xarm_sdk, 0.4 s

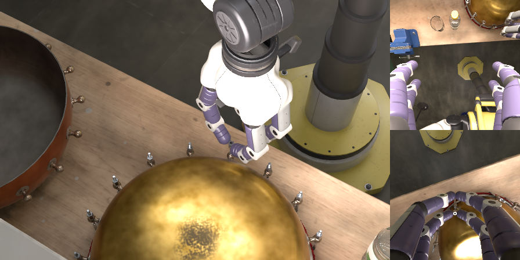R 654 30 121, 0 0 -100, 23 97 0, 0, tips 30 -10 235, 29 13 235, -29 17 234, -29 -18 234. L 492 353 399, 0 0 -100, 0 -100 0, 202, tips 29 117 235, 29 -117 235, -29 -117 235, -29 117 235. Camera 1131 300 1101, -38 -31 -87, -58 81 -3
right.set_servo_cartesian([654.4, 30.1, 120.8, -179.9, 0.3, 166.7])
right.set_gripper_position(0)
right.move_thumb(29.5, -10.2, 234.7)
right.move_index(29.5, 13.4, 234.7)
right.move_middle(-29.5, 16.7, 234.5)
right.move_ring(-29.5, -17.8, 234.3)
left.set_servo_cartesian([491.5, 353.3, 399.5, 180.0, 0.0, 0.0])
left.set_gripper_position(850)
left.move_thumb(29.5, 116.8, 234.6)
left.move_index(29.5, -116.7, 234.6)
left.move_middle(-29.5, -116.7, 234.6)
left.move_ring(-29.5, 116.8, 234.5)

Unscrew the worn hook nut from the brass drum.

right.set_servo_cartesian([653.7, 20.4, 121.1, -179.9, 0.3, 186.2])
right.move_thumb(29.5, -7.1, 233.9)
right.move_index(29.5, 9.4, 233.2)
right.move_middle(-29.5, 12.6, 233.4)
right.move_ring(-29.5, -12.8, 233.2)
left.set_servo_cartesian([491.6, 353.3, 399.5, 180.0, 0.0, 0.1])
